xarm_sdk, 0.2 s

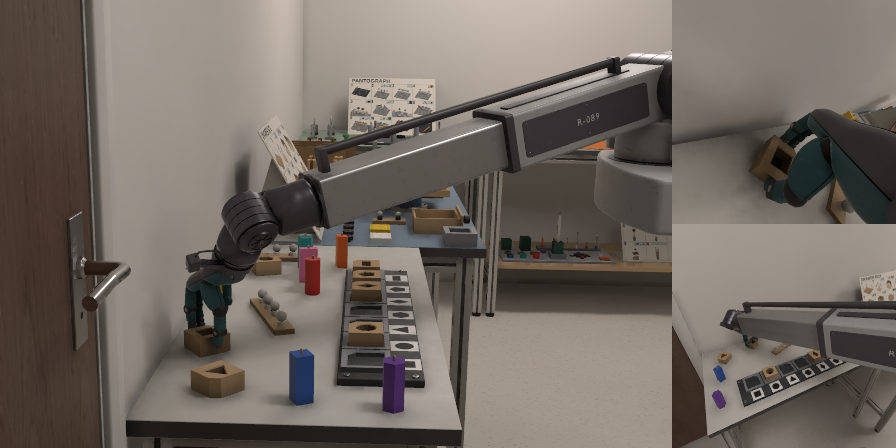R 813 259 28, 0 -1 -100, 62 -78 1, 49, tips 15 14 122, 23 78 123, 7 78 123, -8 30 74, -17 31 65. Base. Camera 569 1588 504, 3 -98 -22, -100 -3 2
arm.set_servo_cartesian([813.1, 259.2, 27.8, 179.6, 0.2, 38.4])
arm.set_gripper_position(446)
arm.move_thumb(15.2, 13.8, 122.1)
arm.move_index(23.4, 77.7, 123.1)
arm.move_middle(6.5, 77.7, 123.1)
arm.move_ring(-8.2, 30.3, 74.1)
arm.move_little(-16.7, 30.9, 65.4)
base.move(0.0, 0.0, 0.0)

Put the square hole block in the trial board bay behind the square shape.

arm.set_servo_cartesian([813.1, 259.1, 27.6, 179.6, 0.2, 38.3])
arm.set_gripper_position(313)
arm.move_thumb(16.1, 34.1, 118.2)
arm.move_index(22.4, 66.7, 122.2)
arm.move_middle(6.4, 66.7, 121.0)
arm.move_ring(-8.2, 29.6, 70.8)
arm.move_little(-15.7, 29.9, 61.4)
